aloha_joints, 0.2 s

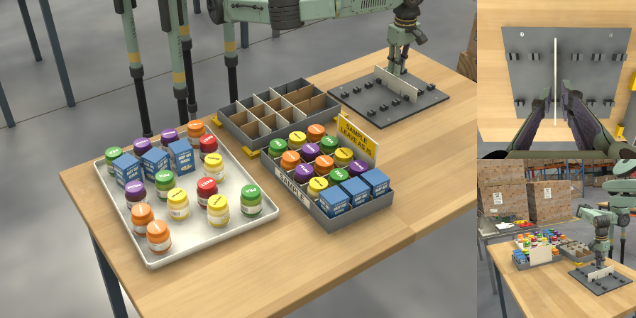R joints 26 108 -92 82 -72 91 75, 778 163 97, 0 -1 -100, -31 -95 1, 17. Torso joints 604. Base. Camera 1416 -1319 1009, -52 58 -63, 77 64 -4
[0.447, 1.877, -1.609, 1.435, -1.264, 1.583, 1.301, 0.14, 0.604, 0.000, 0.000, 0.000]

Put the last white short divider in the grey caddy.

[0.444, 1.876, -1.609, 1.434, -1.269, 1.577, 1.303, 0.14, 0.604, 0.000, 0.000, 0.000]
